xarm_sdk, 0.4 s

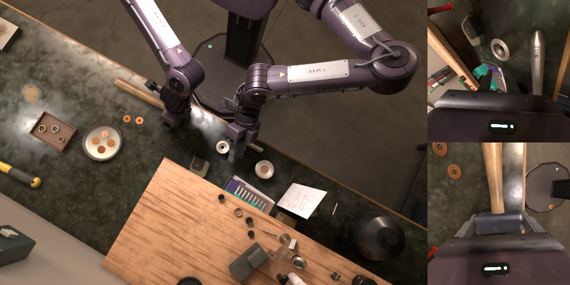R 501 14 18, 0 -13 -99, -100 0 0, 95. L 538 254 47, 71 20 -68, -69 40 -61, 29. Camera 682 252 949, -16 -9 -98, -48 87 0
right.set_servo_cartesian([501.4, 14.4, 17.9, 179.9, -7.7, -89.9])
right.set_gripper_position(733)
left.set_servo_cartesian([537.6, 254.4, 47.4, -138.0, 24.7, -99.5])
left.set_gripper_position(223)

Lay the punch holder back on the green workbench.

right.set_servo_cartesian([500.8, 14.6, 17.3, 179.9, -7.7, -89.9])
right.set_gripper_position(849)
left.set_servo_cartesian([537.2, 254.2, 47.8, -138.0, 24.7, -99.5])
